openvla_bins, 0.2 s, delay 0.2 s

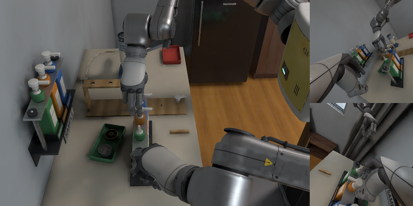R -48 9 947, 1 77 64, -17 64 -75, 37, tips 14 24 134, 26 78 136, 6 77 135, -11 45 69. L -11 159 690, -29 49 82, 66 73 -20, 30, tips 15 -28 134, 26 -73 135, 7 -74 135, -11 -43 71. Base. Camera 1638, -2 -75 -66

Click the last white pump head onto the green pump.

138 114 127 128 125 125 90 128 128 128 128 128 128 128 128 128 128 128 128 128 128 128 128 128 128 74 128 128 128 128 128 128 128 128 128 128 128 128 128 128 128
